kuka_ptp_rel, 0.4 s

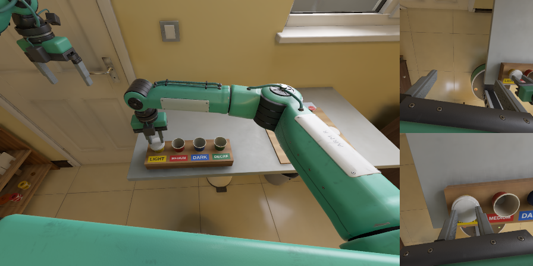R joints 85 -10 -90 79 85 -90 77, 486 213 104, 0 0 -100, 22 -98 0, 34. L joints 115 69 -97 97 -79 105 -151, 544 465 310, 0 0 -100, 0 -100 0, 110. Torso joints 653. Base. Camera 133 11 581, 65 6 -76, 9 -100 0

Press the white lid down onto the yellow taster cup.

R: PTP_REL {A1 -0.16, A2 -0.07, A3 -1.59, A4 -0.33, A5 0.18, A6 1.56, A7 -0.12}
L: PTP_REL {A1 -0.03, A2 -0.06, A3 -0.02, A4 -0.15, A5 -0.01, A6 -0.01, A7 -0.09}
